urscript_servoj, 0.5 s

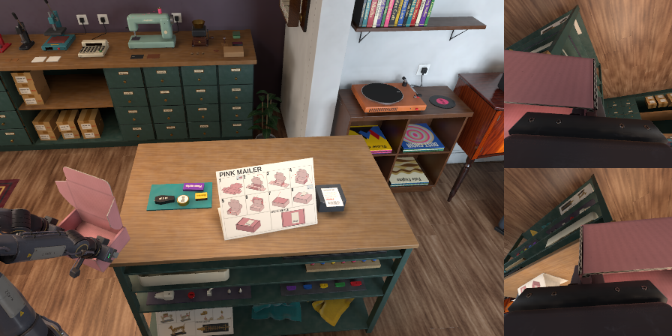R joints -78 40 -67 126 34 15 -12, 437 -107 149, 49 0 -87, 0 100 0, 9. L joints -61 26 -46 127 139 -15 -125, 435 123 149, 50 0 -87, -1 100 0, 9. Torso joints 559. Base. Camera -85 -871 1249, 69 29 -66, 39 -92 1
servoj([-1.3528, 0.7037, -1.1742, 2.1948, 0.5871, 0.2656, -0.2178]) # right
rq_move(234) # right
servoj([-1.0633, 0.4474, -0.8004, 2.2219, 2.4294, -0.2573, -2.1903]) # left
rq_move(233) # left
set_torso([0.559])
set_base([0.000, 0.000, 0.0000])

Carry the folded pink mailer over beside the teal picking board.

servoj([-1.3516, 0.7050, -1.1733, 2.1949, 0.5872, 0.2641, -0.2179]) # right
rq_move(237) # right
servoj([-1.0663, 0.4495, -0.8028, 2.2212, 2.4293, -0.2579, -2.1870]) # left
rq_move(236) # left
set_base([0.043, 0.142, -0.3146])
